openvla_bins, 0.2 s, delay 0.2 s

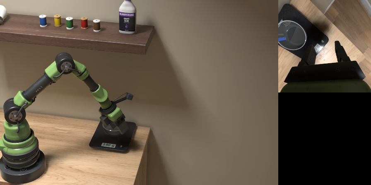R -82 142 1766, 38 74 56, 63 25 -74, 57. Camera 1136, 2 -86 -50

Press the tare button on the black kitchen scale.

128 128 127 128 129 127 255
